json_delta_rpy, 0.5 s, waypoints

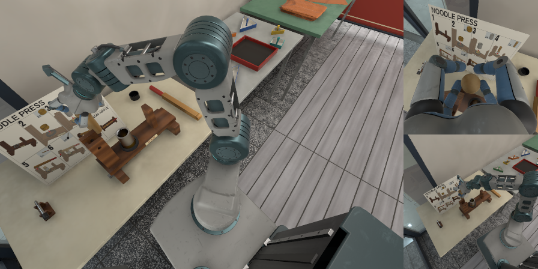R 597 166 315, 60 36 -71, -7 -87 -49, 49, tips 0 -27 153, 21 0 151, 0 41 157, -41 0 157. Base. Camera -7 117 791, 41 -36 -83, -66 -75 0

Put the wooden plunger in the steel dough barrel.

{"arm": {"position": {"x": -71.9, "y": -71.7, "z": 11.9}, "rotation": {"roll": -0.5, "pitch": 0.4, "yaw": -6.6}, "grip": 0.21, "thumb": {"thumb_x": 0.0, "thumb_y": -0.2, "thumb_z": -0.8}, "index": {"index_x": 0.1, "index_y": 0.0, "index_z": 0.0}, "middle": {"middle_x": 0.0, "middle_y": -20.1, "middle_z": -6.8}, "ring": {"ring_x": 20.9, "ring_y": 0.0, "ring_z": -7.3}}}
